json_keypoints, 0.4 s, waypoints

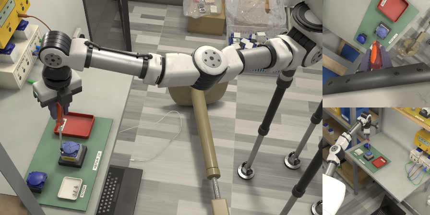R 968 1 262, 17 -1 -99, -92 -36 -15, 22. Base. Camera 883 662 1066, -18 -59 -79, -96 29 0
{"arm": {"points": [947.9, 2.9, 380.3, 987.8, 9.1, 265.4, 948.9, -6.3, 258.8]}, "base": [0.0, 0.0, 0.000]}

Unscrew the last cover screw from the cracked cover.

{"arm": {"points": [950.1, 3.3, 380.8, 978.8, -4.3, 264.1, 961.8, 5.8, 261.0]}}
